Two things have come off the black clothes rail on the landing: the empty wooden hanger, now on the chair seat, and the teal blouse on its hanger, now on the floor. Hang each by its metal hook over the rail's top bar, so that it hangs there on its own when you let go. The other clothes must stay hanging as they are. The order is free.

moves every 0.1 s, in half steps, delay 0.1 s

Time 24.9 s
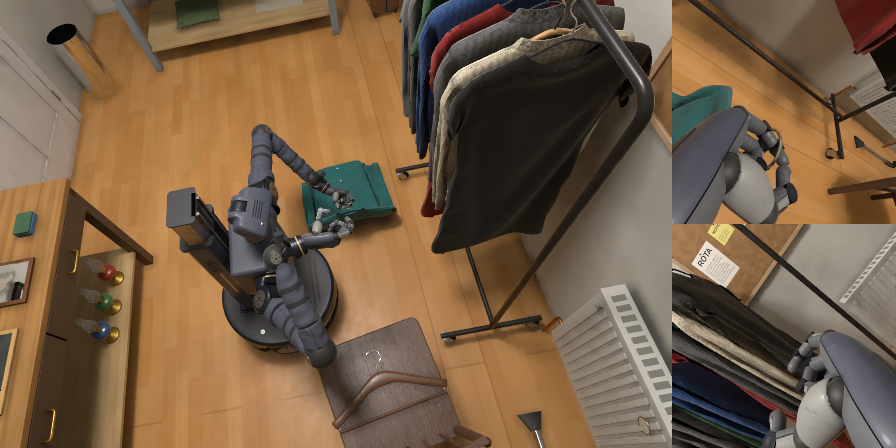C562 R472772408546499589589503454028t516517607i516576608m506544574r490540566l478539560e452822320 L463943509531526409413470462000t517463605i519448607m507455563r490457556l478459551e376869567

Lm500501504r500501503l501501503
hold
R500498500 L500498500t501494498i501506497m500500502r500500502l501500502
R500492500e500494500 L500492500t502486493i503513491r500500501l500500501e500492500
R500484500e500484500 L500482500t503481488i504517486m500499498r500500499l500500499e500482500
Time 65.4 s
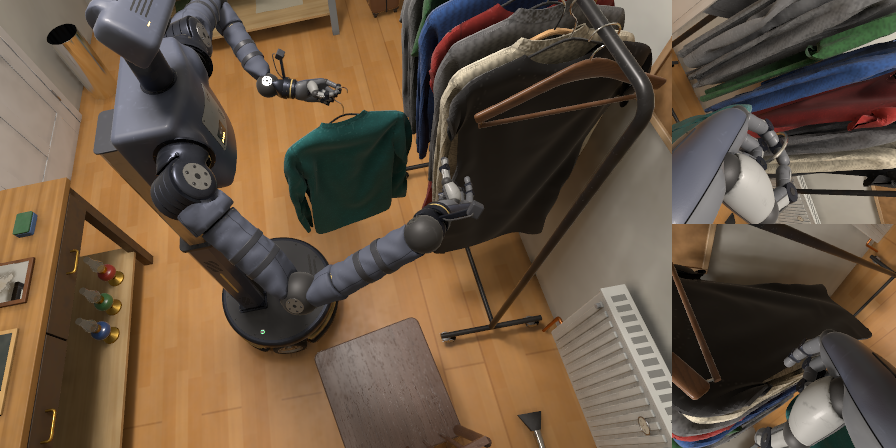C562 R541710391508505600565575491051t515502625i515592626m506543574r490540566l478539559e451729330 L476744493579493439443456431000t517463605i520448608m507455562r490457556l478458551e382708562

R448544496485494481500 L540462467492470501500t502487493i502513491m500501504
R454544505484496479500 L544462467496472502500t503480487i504519484m500500502r500500501l500500501
R459542511484496479500 L548462466498472502500m500499500r500499499l500499499
R461542513482494479500 L546462469498474504500t502487492i503512490m500499497r500499497l500499498
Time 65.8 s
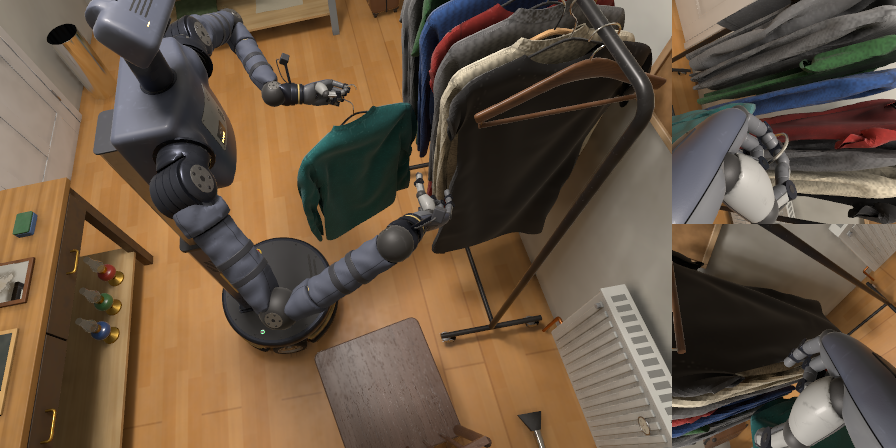C562 R530720391506515599576563485051t515502625i515592626m506543574r490540566l478539559e439735326 L486736487590492458459453422000t518460604i520450606m507455564r490458558l478459553e393725553

R461542513482494479500 L540466471498478504500t502492495i503508494l500499498
R461542513484496479500 L532472476498482502500t501497498i502504497m500499497r500499498l500499498
R461540513484496479500 L527476480498484502500t500502500i501499500m500499498r500499498l500499498
R461538515484496479500 L523478486498486500500t500504501i501497501m500501500
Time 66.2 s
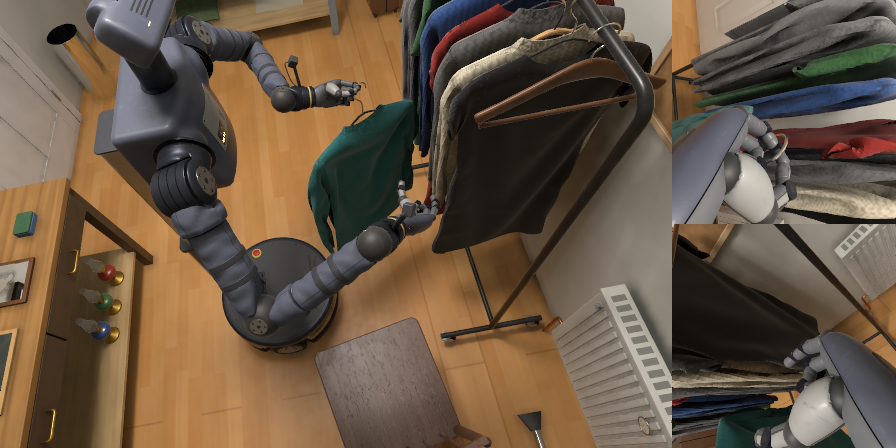C562 R522730394506527596586547481051t515502625i515592626m506543574r490540566l478539559e429738324 L494730482596494471472451418000t518460604i522450607m507454561r490457556l478458550e406736541

R463538515485496481500 L519482489500488500500i498498500m500502503r500501501l501501501
R467534512487496483500 L515488489500490502500m500502505r500501503l501501503
R471530510489496485500 L513488491500492502500t501492495i501509494m500501505r500501504l501502504
R477526508489498487500 L511490491500494500500t502483490i503516488e523502482
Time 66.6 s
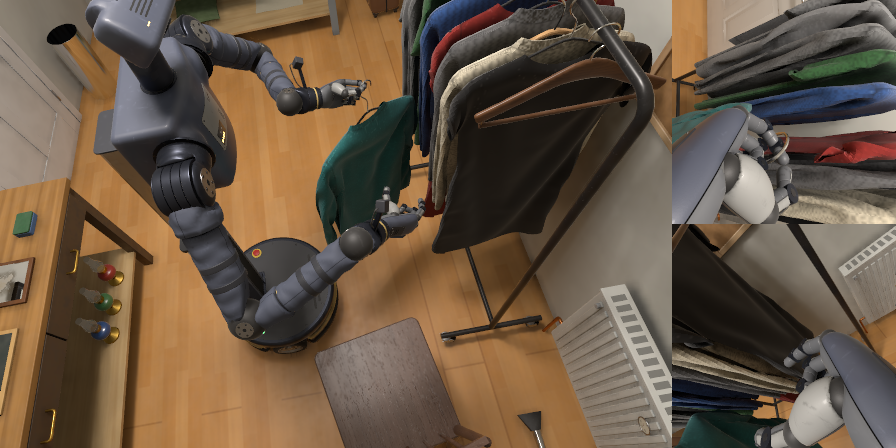C562 R516737396508535593592535479051t515502625i515592626m506543574r490540566l478539559e422741323 L497727480597495478478450416000t518463605i520447608m507455564r490458557l478459552e411739536

R480520505491498491500 L508492493498496500500t503480488i505518485m500500501r499500500l501500500
R488510505496498494500 L504494498t502485491i504515488m500499498r500499497l500499498
L500498500500498500500t502490493i503510492
Lt501495496i502506495m500500497l500499498
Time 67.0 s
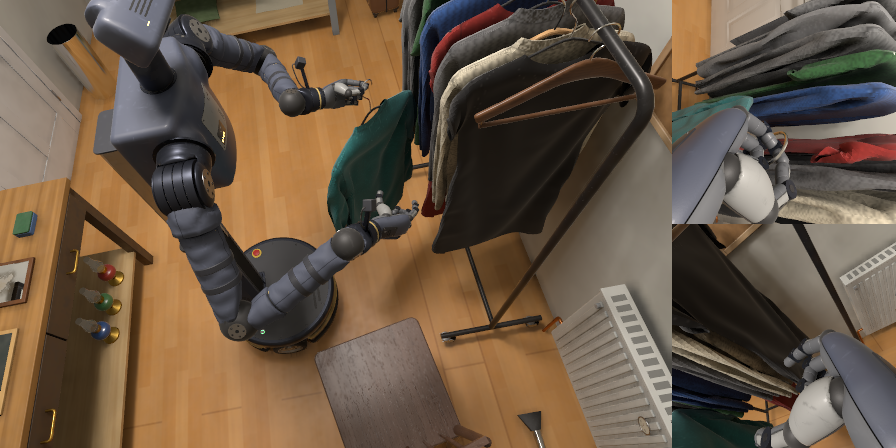C562 R512740397509539592594528479051t515502625i515592626m506543574r490540566l478539559e417742323 L499726479598495481481450416000t518460604i520450606m507455563r490457557l478459552e415739533

Lt500499499i501502499m500499497r500499498l500499498
Lt499504501i500498501r499499498
Lm500500501r499500500l500500501
Rm500500501 Lt500503501m500502504r500501503l501501502
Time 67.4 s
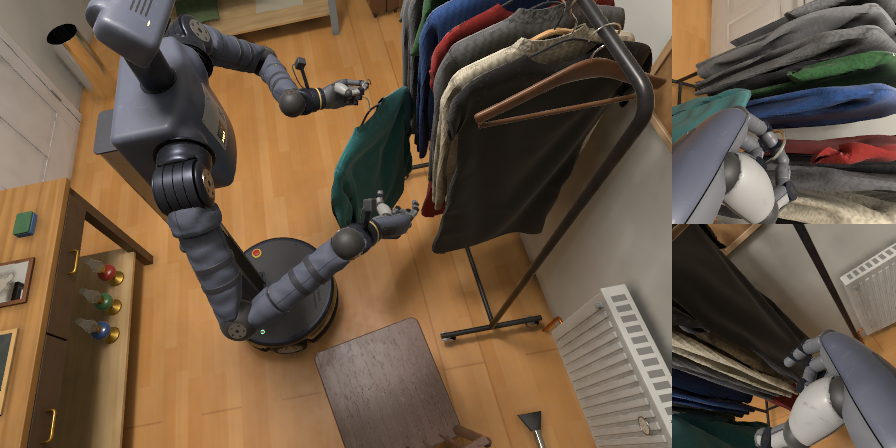C562 R512740397509539592594528479051t515502625i515592626m506543574r490540566l478539559e417742323 L499726479598495481481450416000t517462604i520448607m507454561r490456555l478458550e415739532

Rt500497500i501504500m499501512r500499505l501499501 Lt500500501m500502505r500502504l501501503
Rt500492500i503509500m498512533r499501525l502497513 Li500502499m500501505l501501503
Rt500488499i505511499m498541547r497526550l499509538 Lt500498500r500501502
Rt500489498i505509498m499555538r497554551l493541547 Li501503499m500500503
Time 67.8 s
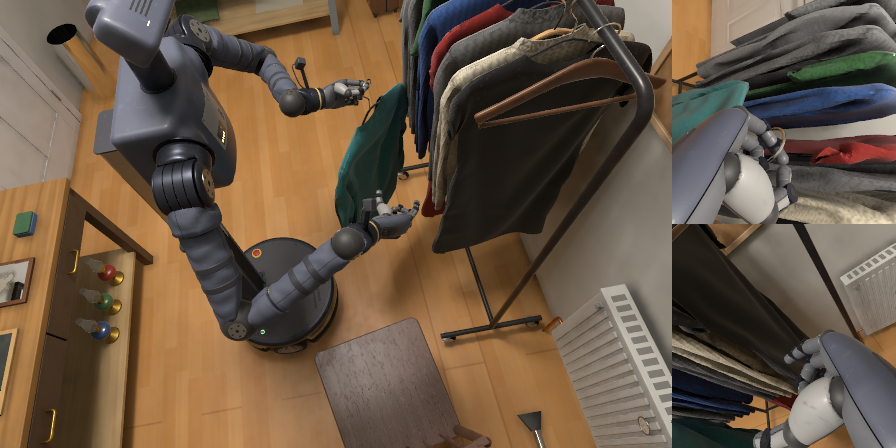C562 R512740397509539592594528479069t515494625i518601625m505554607r489541592l480536575e417742323 L499726479598495481481450416000t517462605i519447608m507456566r490458559l479459554e415739533

Rm500546518r498564530l491565530 Li501503499r500500501
Rm500529503l494556506
Rt500499500l499528495 Lt500499500l500501501
Rr500507498l501510495 Li500503498
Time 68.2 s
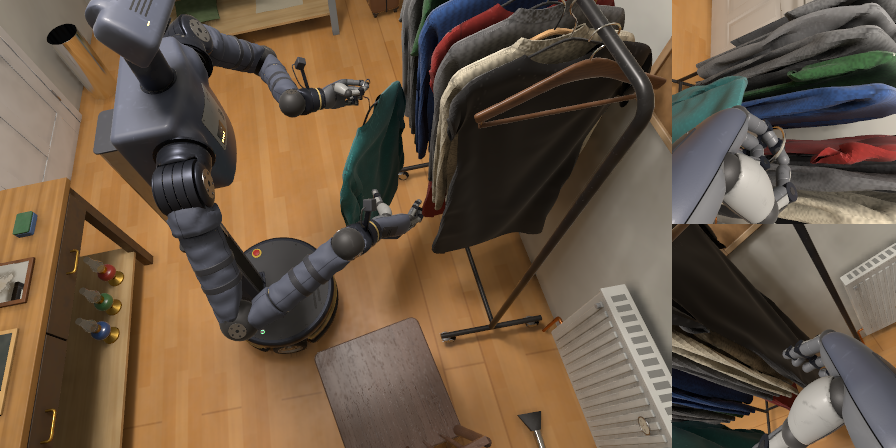C562 R513740397509539592594528479096t515487623i521601626m504604626r487604623l472600604e417742323 L499726479598495481481450416000t517462605i520448608m507456567r490458560l478459554e415739533

Rl500504498 Lt501495498i501507496m500500501r500500501
Lt502487493i503514490
R498500500t500501501i500502500r500499500 Lt503480487i504519484m500500499r500500499l501499499
R491504513498500498500t500509502i500494500m500491500r500490500l500493504 Lt502485491i503514489m500500497r500499497l501499498
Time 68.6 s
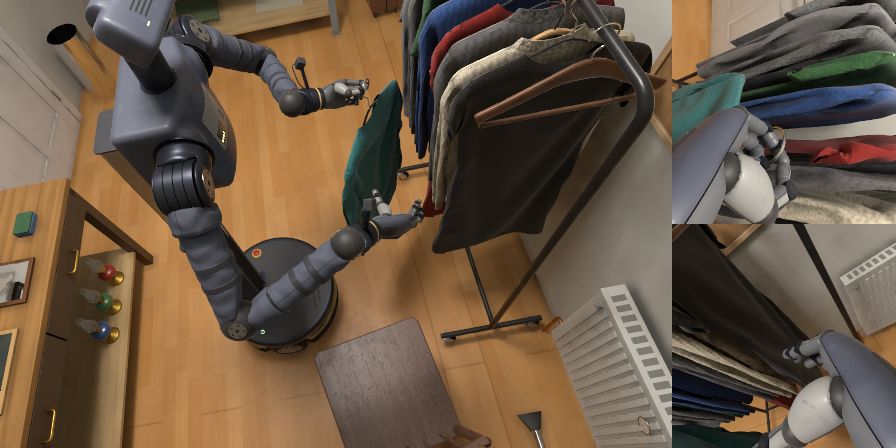C562 R512740397509539592594528479096t515488623i521602626m504606625r487607621l472605602e417742323 L499726479598495481481450416000t517460605i520450607m507456567r490458561l478460555e415739533

R480510534496500494500t500512502i500491500m500488500r500488500l501491505 Lt502490494i502510493
R470514552493498492500t500514501i500489500m500488500r500488500l501491504 Lt501495497i501506496m500500497r500499497l500499498
R463518565491498491500i500491500m500488500r500489500l501490504 Lt501501500i501501499m500500497l500499498
R459520571491498489500i500496500m500495500r500495500 Lt500502500i500499500r500499498
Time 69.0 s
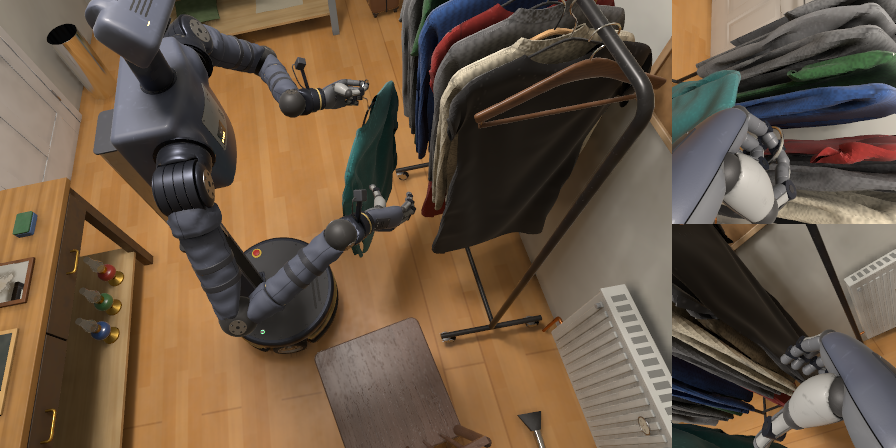C562 R507744407510543590595522479075t515502626i521590626m504592625r487592622l473594607e414746329 L499726479598495481481450416000t517460605i520450607m507456564r490457557l478459552e415739532

R459518573491498489500i500496500m500495500r500495500 Lt500502500m500500501r499500500
R459518571491498489500t500502498 Lm500500503r500501502l500501502
R459520571491498489500t501500500i500497500m500496500 Lt501496498i501505497m500500504r500501503
R459520571491496489500t501515500i500490499m500494499 Lt502488493i503513491l501501502
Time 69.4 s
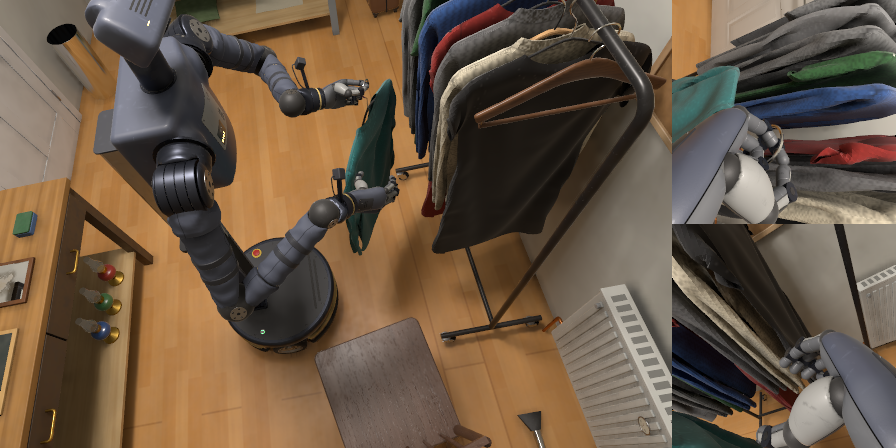C562 R498748423513548587597512479067t515505625i521586626m504587625r487587622l473589609e408754341 L499726479598495481481450416000t517461605i520448608m507456565r490458558l478459553e415739532

R461518569493496490500t500504500i500499500m500499500 Lt503481487i504519484m500500501r499500500l501500500
R465516563493498490500t500514499i500495500m500497500 Lt502484490i503515488m500500497r500499497l500499498
R468516555493498490500t499494499i500506500m500503500 Lt502489493i503511492
R473514546493498492500m500502500 Lt501494496i502507495l500499498
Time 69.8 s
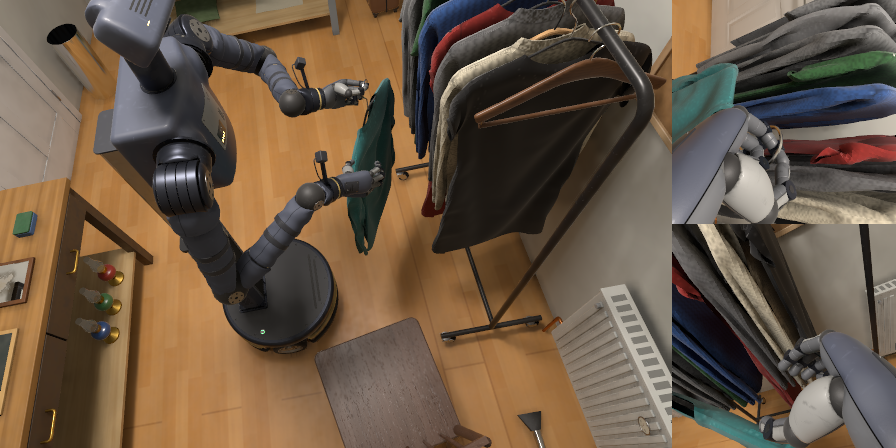C562 R490752436515551585598503481052t515515624i521582626m504584625r487587622l473589609e401758352 L499726479598495481481450416000t517460604i520450607m507456564r490457557l478459552e415739532

R477512540496500494500 Lt501499499i501502498m500499497r500499498l500499498
R484508527498500496500 Lt500503501i500498501r500499498
Lm500499500r499500500l501500500
R498500500 Li500499500m500501504r500501502l501501502
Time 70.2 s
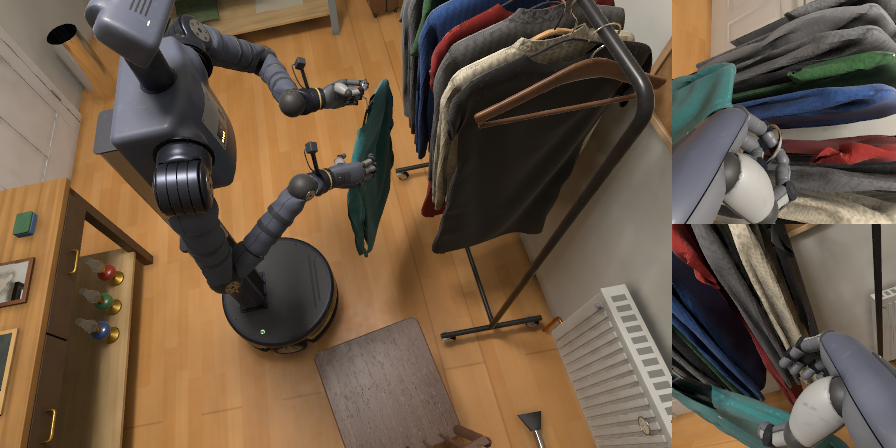C562 R487754442516553583598500481064t515507624i521586625m504586625r487587622l473589609e397759358 L499726479598495481481450416000t517462605i519448608m507455561r490457555l478458550e415739532

Lt501496498i501505497m500501505r500502504l501502504
Lt502487493i503513491
Lt503480487i504519485m500500501r500500501l500500501
Lt502485491i503515489m500499497r500499498l500499498
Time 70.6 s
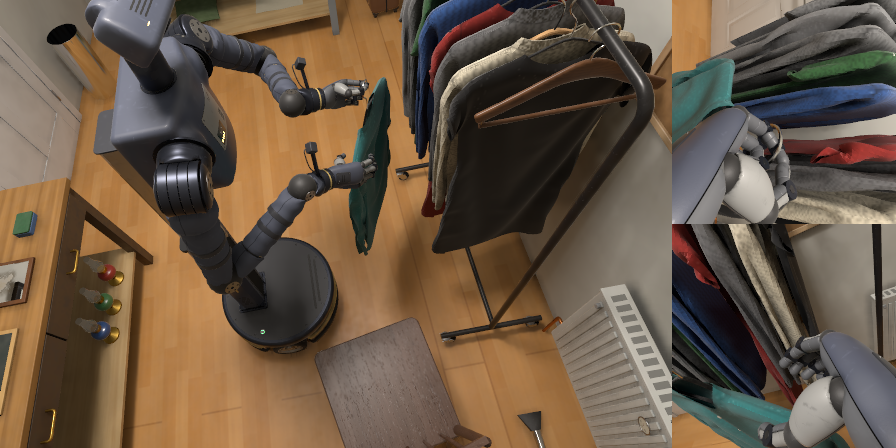C562 R487754442516553583598500481064t515507624i521586625m504586625r487587622l473589609e397759358 L499726479598495481481450416000t517460604i519450606m507456566r490458559l478460554e415739533

Lt502490494i503511493m500500497
Lt501495497i502507496m500500497r500499497l500499498
Rt500504500i500498500m500498500r500498500l500499500 Lt500500499i501502498m500499497l500499498
R499504508498502498500m500499500r500495500l500495500e504502504 Lt500503501i500498501r500499498
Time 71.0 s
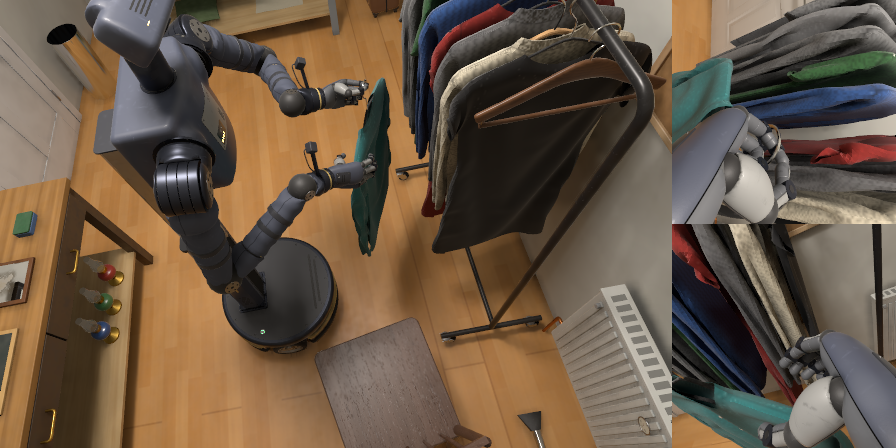C562 R487754442516553583598500481064t515507624i521586625m504586625r487587622l473589609e397759358 L499726479598495481481450416000t517460604i519450607m507455562r490457556l478458551e415739533

R498508522494506494500t501514500i500493500m500497500e503504514 Lt500503501m499500501r499500500l501500500
R498512532491508493500t500503500i500496500m500496500e502504524 Li500499500m499501504r500501502l501501502
R499516538491510493500t501511500i500494500e502504528 Lt501496497i502506496m500502506r500501504l501502504
R501518538494508494500t500496500i501500500e510504523 Lt502487492i503514490r500501503
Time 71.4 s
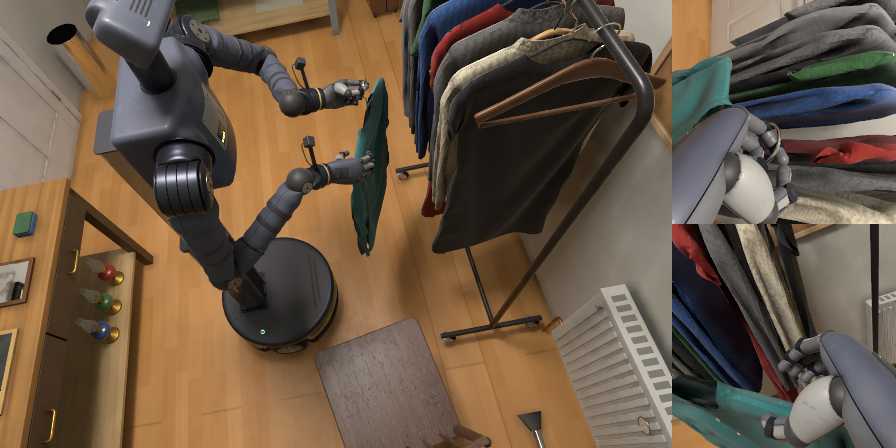C562 R487757448523556579597494475050t515516624i521580625m504582625r487583622l473584609e398760362 L499726479598495481481450416000t517462605i520448607m506456564r490458557l478459552e415739532

R505520534i500501500e519504515 Lt503480487i504519485m500500501r500500501l500500501
R508520529i500502500e527502506 Lt502485491i502514490m500500497r500499497l500499498
R508518525e530500502 Lt502489494i502510493r500499497
R508518523e528500500 Lt502494497i502506496m500500497l500499498
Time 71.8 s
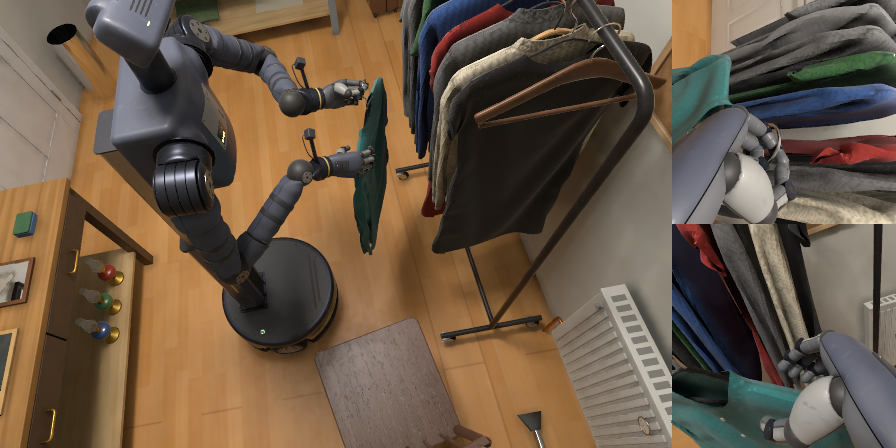C562 R488761455525557578596493474054t515513624i521581625m504581625r487583622l473584609e403761364 L499726479598495481481450416000t517460604i520450606m507456564r490457557l478459552e415739532

R506516522e522500504 Lt501499499i501502499m500499497r500499498l500499498
R505514520e519500507 Lt501503501i501498501r500499498
R505514518e518500505 Lm500499501r499500500l501500500
R503508512e512500503 Li500499500m500501504r500501503l501501502
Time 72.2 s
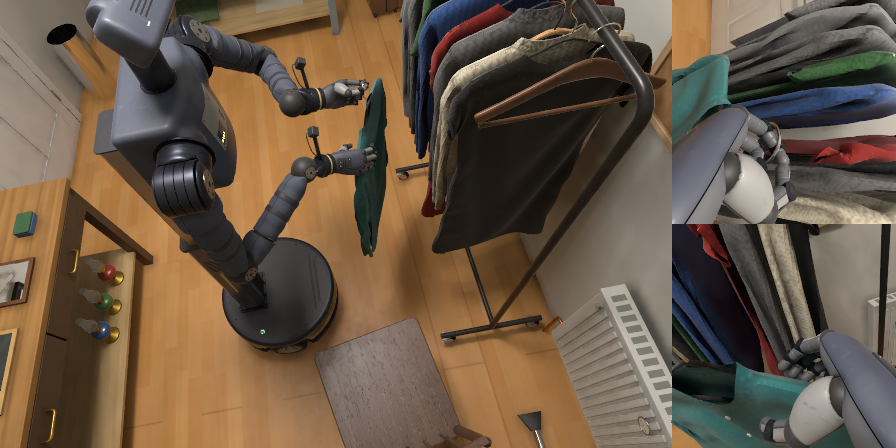C562 R490765460525557578596493474054t515513624i521581625m504581625r487583622l473584609e407761365 L499726479598495481481450416000t517462604i520448607m507455561r490457555l478458550e415739532

Re504498502 Lt501496498i501505497m500501506r500502504l501502504
R500500500 Lt502487493i503513491m500501504
Rt500502500i500498500m500498500r500498500l500498500 Lt503480487i504519485m500500501r500500501l500500501
Rt500506500i500495500m500495500r500495500l500495500 Lt502485491i503514489m500500497r500499497l500499498
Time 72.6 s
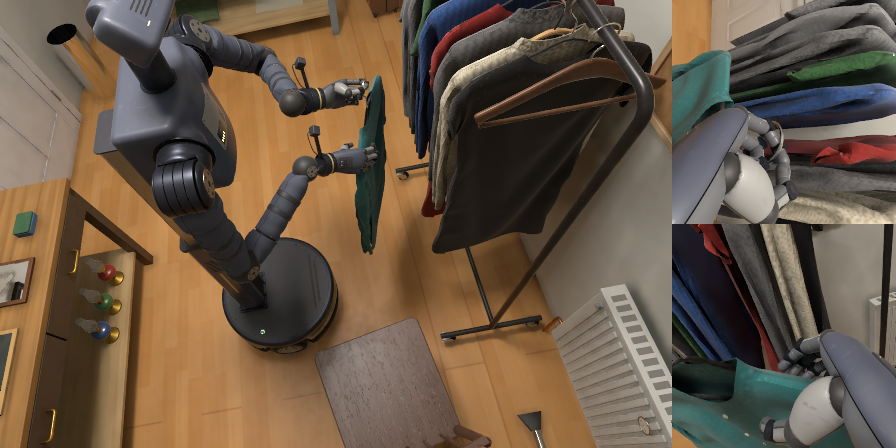C562 R490765460525557578596493474054t515513624i521581625m504581625r487582622l473584609e408760365 L499726479598495481481450416000t518460604i520450606m507456566r490458559l479460554e415739532

Rm500495500 Lt502490494i503510493r500499497
Ri500495500m500495500r500495500l500495500 Lt501494497i502506496m500500497l500499498
Rt500504500i500495500m500495500r500495500l500495500 Lt500499499i501502499m500499497r500499498l500499498
Ri500495500m500495500r500495500l500495500 Lt500503501i500498501r500499498
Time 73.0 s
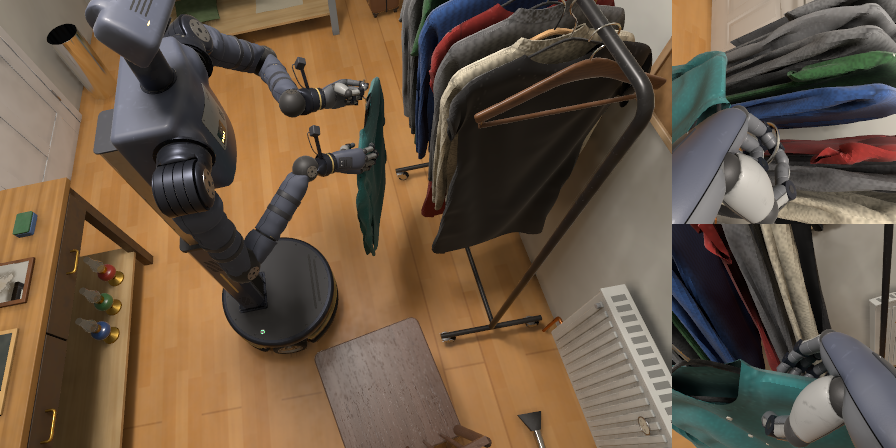C562 R490765460525557578596493474041t515519624i521575625m504575625r487576622l473577609e408760365 L499726479598495481481450416000t517460604i519450606m507456562r490457556l478458551e415739533

Rt500503500i500495500m500495500r500495500l500495500 Lm500499501r499500500l501500500
Rt500503500i500495500m500495500r500495500l500495500 Li500499500m500501504r500501503l501501502
Rt500503500i500495500m500495500r500495500l500495500 Lt501496498i502506497m500501505r500502504l501502504
Rt500503500i500495500m500495500r500495500l500495500 Lt502487493i503514491r500501503
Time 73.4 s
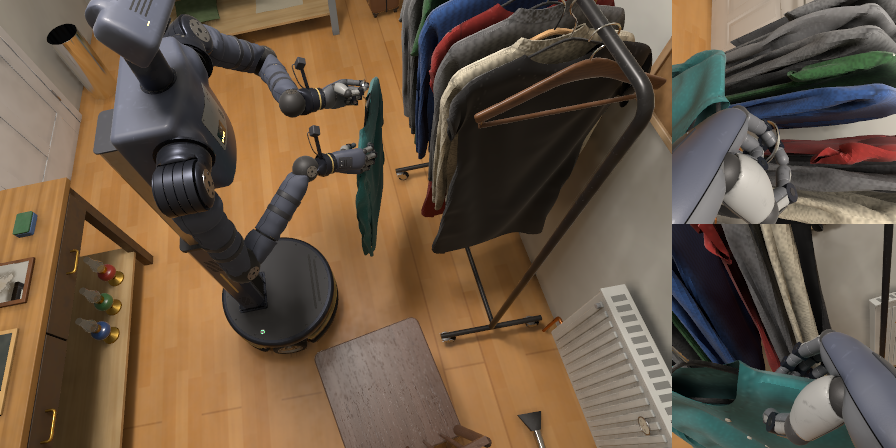C562 R490765460525557578596493474031t515522624i521568625m504568625r487570622l473571609e408760365 L499726479598495481481450416000t517462604i520448607m507456565r490458558l479459552e415739533

Rt500504500i500495500m500495500r500495500l500495500 Lt503481487i504519485m500500501r500500501l500500501
Ri500495500m500495500r500495500l500495500 Lt502485490i502514489m500500497r500499497l500499498
Rt500499500i500495500m500495500r500495500l500495500 Lt502489494i502510493r500499497
Ri500495500m500500499r501500500l500499500 Lt502494497i502506496m500500497l500499498
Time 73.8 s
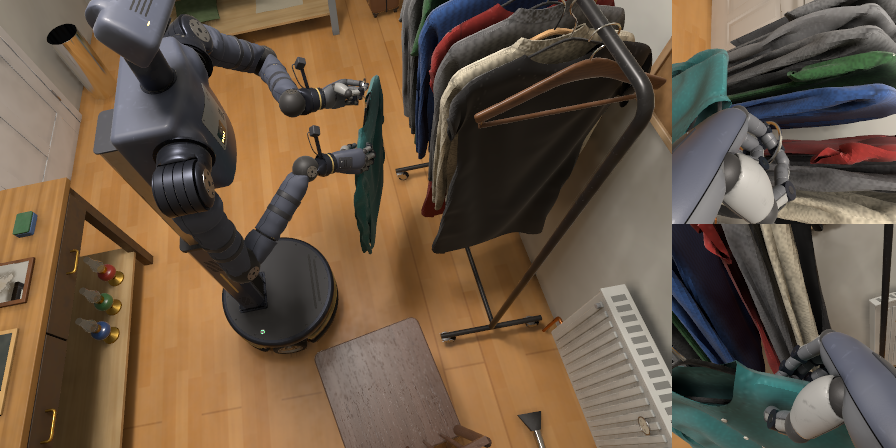C562 R490765460525557578596493474025t515523624i521562625m504563626r487565622l472565609e408760365 L499726479598495481481450416000t517460604i520450606m507456563r490458557l478459552e415739533

Ri500495500m500501500r500501500l500501500 Lt501499499i501501499m500499497r500499498l500499498
Ri500495500 Lt501503501i501498501r500499498
Rt501512498i500495498m500496499r500498499l500499500 Lm500500501r499500500l501500500
Rt502528492i499488495m500492497r500496499 Li500499500m500501504r500501503l501501502
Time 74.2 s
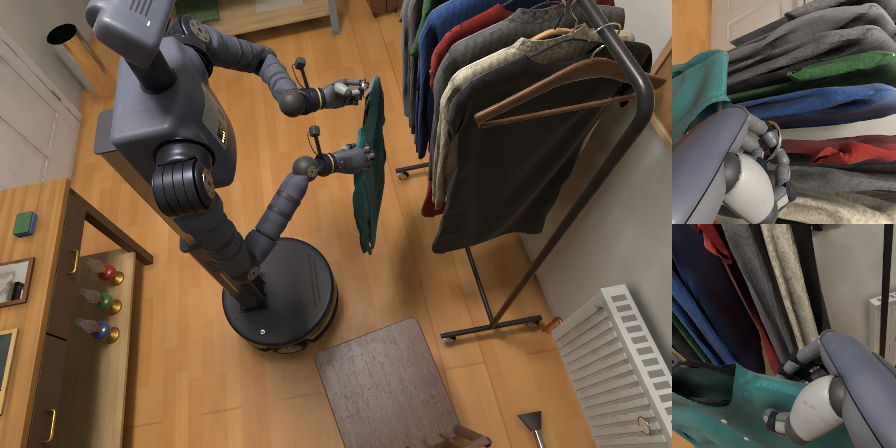C562 R490765460525557578596493474025t515521624i521559626m504564625r487565622l472566609e408760365 L499726479598495481481450416000t517462605i520448607m507455561r490457555l478458550e415739533

Rt504541484i499481491m500488495r501495498l500498500 Lt501495498i501505497m500501506r500501504l501502504
Rt504540483i499479490r500495499l501497500 Lt502487492i503513490r500501503
Ri499478490m501488495 Lt503480487i504519485m500500501r500500501l500500501
L500498500t502485490i502514489m500500497r500499497l500499498
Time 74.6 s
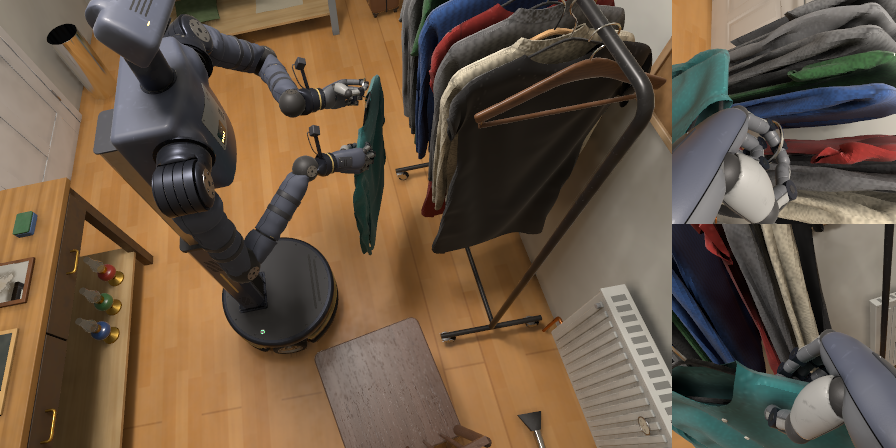C562 R490765460525557578596493474021t515525624i522559625m504562625r487564621l472565610e408760365 L499726479598495481481450416000t517460604i520450606m507456566r490458559l479460554e415739532

Rr501495498l500497499 Lt502490494i503510493r500499497
Rt505540483l500497499 Lt501494497i502506496m500500497l500499498
R498498500500502500500 Lt500499499i501502499m500499497r500499498l500499498
Lt500503501i500498501r500499498
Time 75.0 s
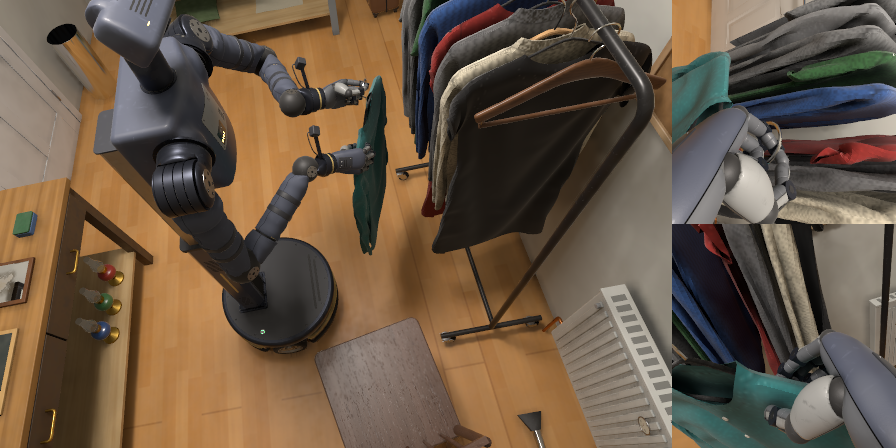C562 R490765460525557578596493474021t515525624i521559625m504561625r488563621l472563609e408760366 L499726479598495481481450416000t517460604i519450606m507455562r490457556l478458551e415739532

Lm500500501r499500500l501500500
Li500499500m500501504r500501502l500501501
L500502500t500505503i500496502r500501502l501502502
L500504498t499513506i498484505r500502506l501502505
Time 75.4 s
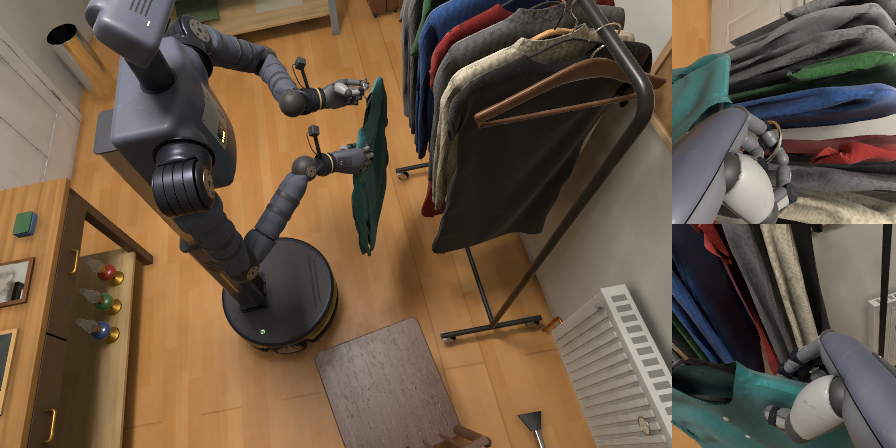C562 R490765460526557578596493474021t515525624i521559625m504561625r488563621l472563609e407760366 L499726479598495481481450416000t517463605i519446608m507456564r490458557l478459551e415739532

L498506498t497524508i496472506m499500506r500501505l501502508
L498506498t497523506i496473505m500500506r500502508
R500498500t504540483i499478490m500489496r500497500l501498500 L498506500i497480502m500500506r500501505
L498506500i499493500m500500505r500501503
